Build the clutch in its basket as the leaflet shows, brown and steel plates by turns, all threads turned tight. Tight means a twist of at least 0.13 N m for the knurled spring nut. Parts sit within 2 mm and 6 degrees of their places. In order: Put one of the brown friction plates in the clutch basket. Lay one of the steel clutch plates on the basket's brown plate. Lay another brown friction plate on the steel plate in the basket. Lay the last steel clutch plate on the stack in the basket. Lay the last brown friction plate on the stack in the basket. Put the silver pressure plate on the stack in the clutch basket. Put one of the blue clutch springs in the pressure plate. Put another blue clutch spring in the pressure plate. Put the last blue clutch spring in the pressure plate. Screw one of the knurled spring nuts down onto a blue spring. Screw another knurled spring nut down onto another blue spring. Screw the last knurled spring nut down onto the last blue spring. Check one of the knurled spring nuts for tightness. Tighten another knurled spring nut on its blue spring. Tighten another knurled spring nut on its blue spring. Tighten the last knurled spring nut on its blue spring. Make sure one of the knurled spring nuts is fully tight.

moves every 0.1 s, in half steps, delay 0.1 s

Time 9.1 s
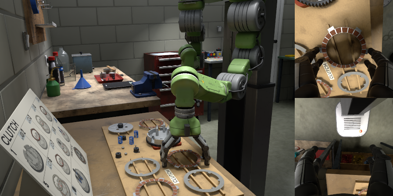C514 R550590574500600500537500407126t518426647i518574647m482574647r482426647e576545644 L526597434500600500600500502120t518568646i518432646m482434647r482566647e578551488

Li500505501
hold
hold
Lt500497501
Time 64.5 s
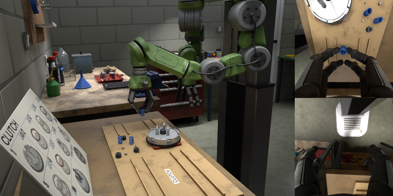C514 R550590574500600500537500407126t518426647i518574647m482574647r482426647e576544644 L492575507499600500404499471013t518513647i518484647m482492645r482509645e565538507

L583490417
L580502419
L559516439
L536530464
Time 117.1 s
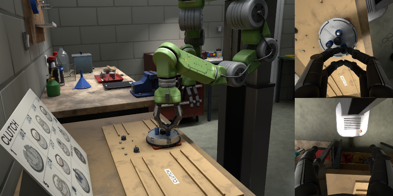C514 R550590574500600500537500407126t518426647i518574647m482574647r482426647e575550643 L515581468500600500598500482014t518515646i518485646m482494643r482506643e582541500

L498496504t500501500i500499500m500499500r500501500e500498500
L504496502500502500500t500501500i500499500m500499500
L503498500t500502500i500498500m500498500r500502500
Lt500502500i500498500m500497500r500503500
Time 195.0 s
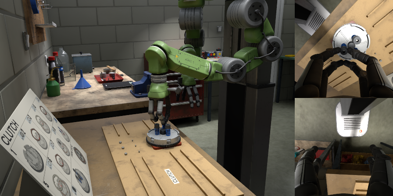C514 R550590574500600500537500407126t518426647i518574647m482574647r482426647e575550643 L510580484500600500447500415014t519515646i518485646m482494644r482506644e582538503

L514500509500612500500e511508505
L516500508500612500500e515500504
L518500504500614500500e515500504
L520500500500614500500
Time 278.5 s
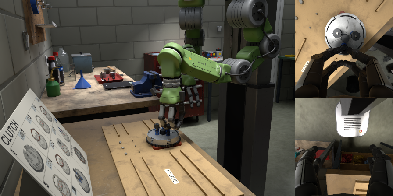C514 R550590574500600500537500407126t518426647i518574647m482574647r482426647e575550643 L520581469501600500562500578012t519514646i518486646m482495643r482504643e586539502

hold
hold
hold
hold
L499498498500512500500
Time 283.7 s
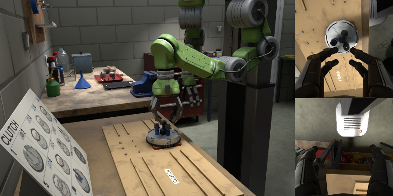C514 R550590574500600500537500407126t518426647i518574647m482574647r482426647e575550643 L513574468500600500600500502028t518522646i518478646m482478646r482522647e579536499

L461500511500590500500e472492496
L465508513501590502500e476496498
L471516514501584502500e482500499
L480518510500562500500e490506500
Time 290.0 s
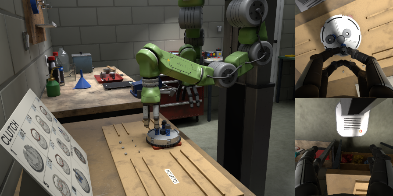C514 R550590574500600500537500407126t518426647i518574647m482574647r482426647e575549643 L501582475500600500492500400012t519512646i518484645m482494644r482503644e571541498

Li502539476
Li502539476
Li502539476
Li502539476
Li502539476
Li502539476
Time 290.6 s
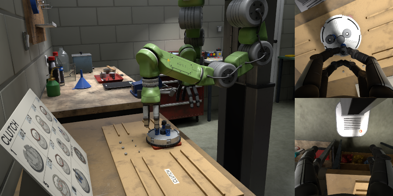C514 R550590574500600500537500407126t518426647i518574647m482574647r482426647e575549643 L501582475500600500492500400012t519512646i518484645m482494644r482503644e571541498

Li502539476
Li502539476
Li502539476
Li502539476
Li502539476
Li502539476
Lt499475487i502534481m500528482r500472481
Lt500489496i501516494m500513494r500487494
Lt500501500i500500501m500500501r500500501
Li500499500m500499500r500501500
Lt500501499i500498499m500499499r500501499
Lt500501499i500498499m500499499r500501499
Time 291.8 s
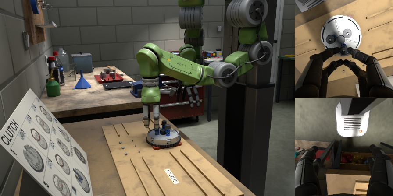C514 R550590574500600500537500407126t518426647i518574647m482574647r482426647e575549643 L501582475500600500492500400017t519516647i518483646m482492644r482506645e571541498

Lt500503500i500496500m500496500r500504500
Lt500506500i500494501m500491501r500512501
Li500496501m500490502r500513502
Lt500503500i500498501m500492502r500511502
L502498499i500501500m500495501
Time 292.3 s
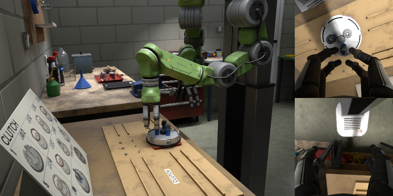C514 R550590574500600500537500407126t518426647i518574647m482574647r482426647e575549643 L501582475500600500492500400027t519521646i518478646m482485645r482514645e571541498

Lm500497501r500503501
hold
Li500501500
Lm500499500r500501500
L503500500500498500500
L501498494500468500500
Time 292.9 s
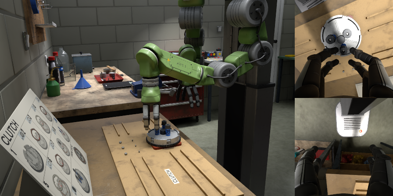C514 R550590574500600500537500407126t518426647i518574647m482574647r482426647e575549643 L501581475500600500492500400027t519522646i518479646m482479647r482520647e571541498

L502496489500432500500
L504496485500408500500
L508498484500404500500t500499500i500501500m500501500r500498500
L507500490500434500500t500495500i500504500m500505500r500495500
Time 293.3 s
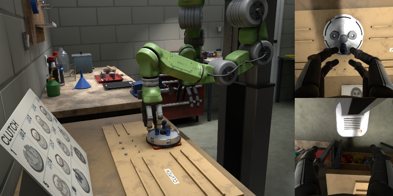C514 R550590574500600500537500407126t518426647i518574647m482574647r482426647e575549643 L501581473500600500531500405027t519522646i518479646m482479647r482521647e572538498

L505500496500472500500r500495500
Lt500495500i500504500m500505500r500495500
L500500500500502500500t500495500i500505500m500505500r500495500
Lt500496500i500499500m500505500r500495500
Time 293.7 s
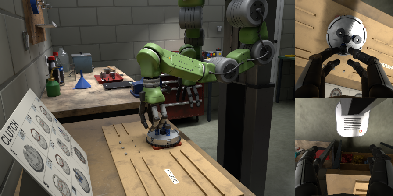C514 R550590574500600500537500407126t518426647i518574647m482574647r482426647e575549643 L502581472500600500558500419019t519517646i518482647m482483647r482516647e572536498

Lt500498500i500499500m500505500r500495500
L503500500498502501500t500499500i500501500m500502500r500498500
L503500500498504501500t500490496i500516494m500512494r500487494
L501500502500508500500t500479490i500531485m500526485r500473484
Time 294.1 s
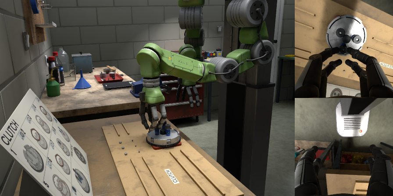C514 R550590574500600500537500407126t518426647i518574647m482574647r482426647e575549643 L502581472500600500557500418017t519515647i518481647m482488647r482511647e572536498

L500500503500514500500t500471483i500542474m500536475r500463474
L500500503500518500500m500531478r500469477
L500500503500522500500t500472483m500531478r500469478
L500498503500524500500m500531479
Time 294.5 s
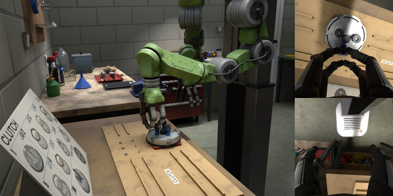C514 R550590574500600500537500407126t518426647i518574647m482574647r482426647e575549643 L502581472500600500550500413012t519512646i518484646m482495643r482504643e572537498

L501498504500524500500t499472484i500541475
L501498504500524500500
L501498504500524500500
L501498504500518500500
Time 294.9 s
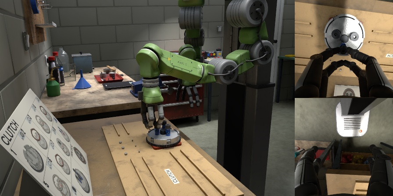C514 R550590574500600500537500407126t518426647i518574647m482574647r482426647e575549643 L502581473500600500534500406012t519512646i518484646m482495643r482504643e572538498

hold
hold
hold
hold
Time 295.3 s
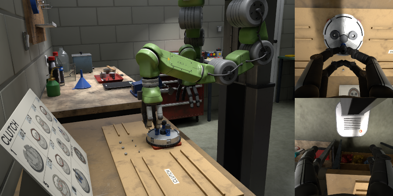C514 R550590574500600500537500407126t518426647i518574647m482574647r482426647e575549643 L501581473500600500527500404012t519512646i518484646m482495643r482504643e572538498

hold
hold
hold
hold
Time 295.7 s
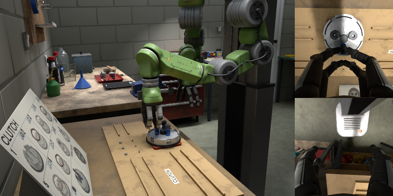C514 R550590574500600500537500407126t518426647i518574647m482574647r482426647e575549643 L501581473500600500527500404012t519512646i518484646m482495643r482504643e572538498

hold
hold
hold
hold
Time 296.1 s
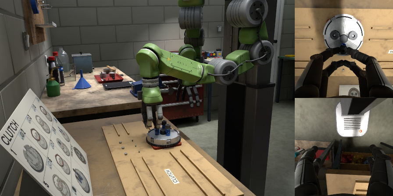C514 R550590574500600500537500407126t518426647i518574647m482574647r482426647e575549643 L501581473500600500527500404012t519512646i518484646m482495643r482504643e572538498

hold
hold
hold
hold
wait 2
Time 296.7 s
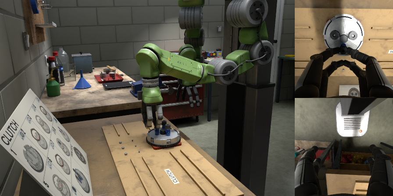C514 R550590574500600500537500407126t518426647i518574647m482574647r482426647e575549643 L501581473500600500527500404012t519512646i518484646m482495643r482504643e572538498

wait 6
L503498500500502500500
L501498502500510500500
L501498504500520500500
L501498504500524500500
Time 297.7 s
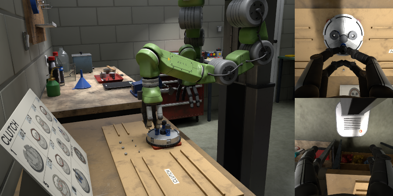C514 R550590574500600500537500407126t518426647i518574647m482574647r482426647e575549643 L501581473500600500525500403012t519512646i518484646m482495643r482504643e572538498

L501500504500524500500
L502498506500526500500
L502498506500526500500i501541474
L504500505500526500500
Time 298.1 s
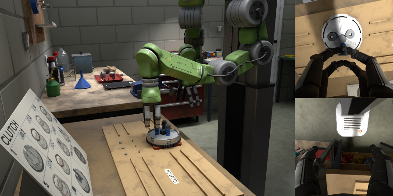C514 R550590574500600500537500407126t518426647i518574647m482574647r482426647e575549643 L501581474500600500508500400012t519512646i518484646m482495643r482504643e571539498

L504498505500524500500
L502498503500516500500
Li501541474
Li501541474
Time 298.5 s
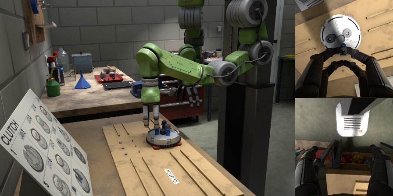C514 R550590574500600500537500407126t518426647i518574647m482574647r482426647e575549643 L501582475500600500493500400012t520512646i518484646m482495643r482504643e572540498

Li502541474
Li502541474
Li502541474
Li502541474
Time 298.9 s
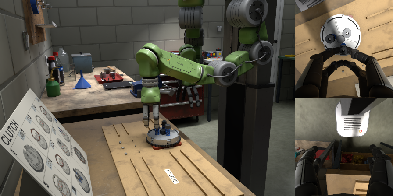C514 R550590574500600500537500407126t518426647i518574647m482574647r482426647e575549643 L501581475500600500493500400012t519512646i518484646m482495643r482504643e571540498

Li502541474
Li502541474
Li502541474
Li502541474
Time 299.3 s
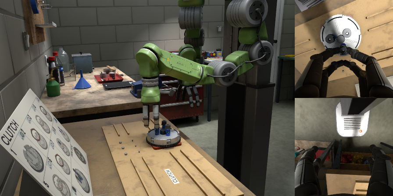C514 R550590574500600500537500407126t518426647i518574647m482574647r482426647e575549643 L501581475500600500493500400012t519512646i518484646m482495643r482504643e572540498

Li502541474
Li502541474
Li502541474
Li502541474
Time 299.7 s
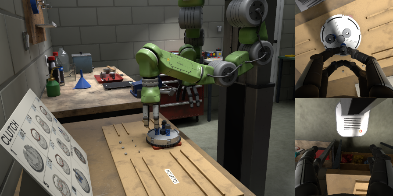C514 R550590574500600500537500407126t518426647i518574647m482574647r482426647e575549643 L501581475500600500493500400012t519512646i518484646m482495643r482504643e572540498

Li502541474
Li502541474
Lt499483492i502527487m500520489r500480489
Lt500497499i500505499m500504499r500496499
Lt500501500i500499500m500499500r500501500
L503500500t500501500i500499500m500499500
L503500500t500501499i500499499m500499499r500501499
Lt500502499i500498499m500498499r500502499
Lt500506500i500494500m500492501r500509501
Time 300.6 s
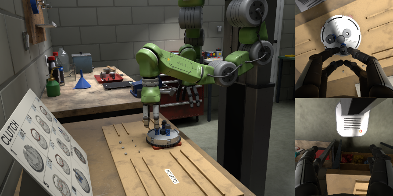C514 R550590574500600500537500407126t518426647i518574647m482574647r482426647e575549643 L501581475500600500492500400018t519515646i518482646m482492644r482507644e572540498

Lt499506500m500490502r500511502
Lt499504501i500497501m500490503r500511503
Li500501500m500493502r500507502
Li500502500r500504501
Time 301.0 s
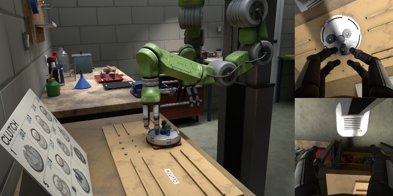C514 R550590574500600500537500407126t518426647i518574647m482574647r482426647e575549643 L501581475500600500492500400028t518521646i518477647m482483645r482518646e572540498

Lm500497501r500503501
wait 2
L502498493500462500500
L503496488500422500500
L507496485500402500500
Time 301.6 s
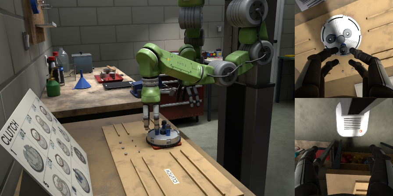C514 R550590574500600500537500407126t518426647i518574647m482574647r482426647e575549643 L501581475500600500501500400026t518521647i518479646m482479647r482521647e572539498

L508498487500408500500t500497500i500502500m500503500r500497500
L506500491500442500500t500495500i500505500m500505500r500495500
Lt500495500m500505500r500495500
Lt500495500i500505500m500505500r500494500
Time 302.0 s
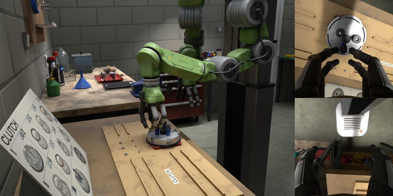C514 R550590574500600500537500407126t518426647i518574647m482574647r482426647e575549643 L502581472500600500557500418022t518519647i518480646m482481647r482519647e572535498

Lt500495500i500500501m500505500r500494500
Lt500495500i500499500m500505500r500494500
L502500499500502500500t500500499m500505500r500495500
Lt500489495i500518493m500515493r500485493
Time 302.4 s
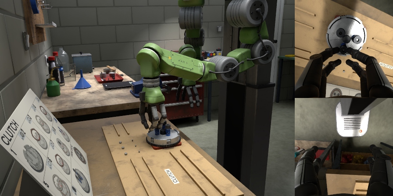C514 R550590574500600500537500407126t518426647i518574647m482574647r482426647e575549643 L502581472501600500558500418017t518514647i518482647m482487647r482513647e572535498

L501502502500504500500t500479489i500534483m500528483r500472483
L500500503498510501500t500471483i500543473m500535474r500465474
L500500503500516500500i500541474m500531478r500469477
L500500503500520500500t500471483i500541474r500469478e497512500
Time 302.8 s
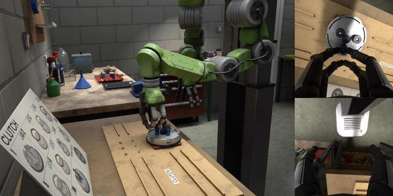C514 R550590574500600500537500407126t518426647i518574647m482574647r482426647e575549643 L502581472500600500555500416012t518513646i518484646m482495643r482505643e572536498

L500498503501522502500
L501498504501524502500t500472484
L501498504500524500500
L501498504500524500500
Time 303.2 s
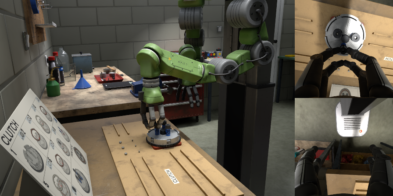C514 R550590574500600500537500407126t518426647i518574647m482574647r482426647e575550643 L502581473500600500542500409012t519512646i518484646m482495643r482504643e572537498

L501498504500524500500
L502498503500516500500
hold
hold
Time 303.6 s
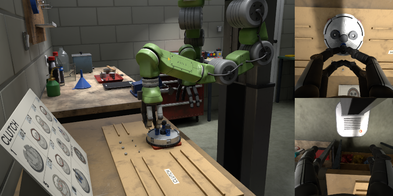C514 R550590574500600500537500407126t518426647i518574647m482574647r482426647e575550643 L501581473500600500528500404012t520512646i518484646m482495643r482504643e572538498

L504500502500502500500
hold
hold
L503498500
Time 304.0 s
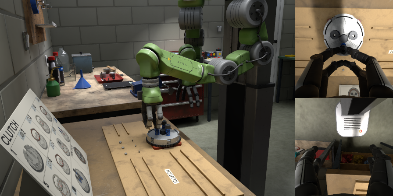C514 R550590574500600500537500407126t518426647i518574647m482574647r482426647e575550643 L501581473500600500527500404012t520512646i518484646m482495643r482504643e572538498

hold
Li501541475
Li501541474
Li502541474
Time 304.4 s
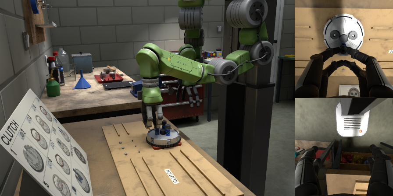C514 R550590574500600500537500407126t518426647i518574647m482574647r482426647e575550643 L501581473500600500527500404012t520512646i518484646m482495643r482504643e572538498

Li502541474
Li502541474
Li502541474
Li502541474
Lt498472484i502541474
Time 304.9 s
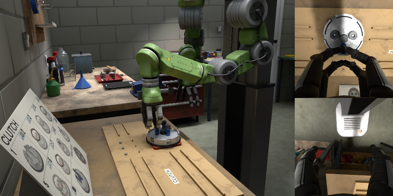C514 R550590574500600500537500407126t518426647i518574647m482574647r482426647e575550643 L501581473500600500527500404012t519512646i518484646m482495643r482504643e572538498

Li502541474
Li502541474
Li502541474
Li502541474
Li503541474
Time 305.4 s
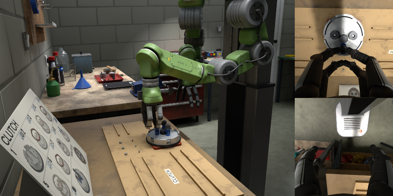C514 R550590574500600500537500407126t518426647i518574647m482574647r482426647e575550643 L501581473500600500527500404012t518512646i518484646m482495643r482504643e572538498

L502498503500510500500i503541474
L502498503500518500500i503541474
L501500504500524500500i503541474
L502498506500526500500i503541474
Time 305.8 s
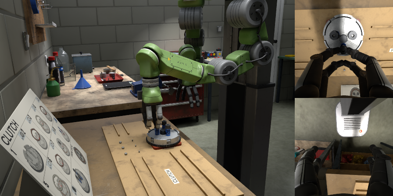C514 R550590574500600500537500407126t518426647i518574647m482574647r482426647e575550643 L501581473500600500522500402012t518512646i518484646m482495643r482504643e572538498

L504498505500526500500i503541474
L506500505500526500500i503540474
L506500505500526500500t501472484i503540474
L508498504500526500500i503540474
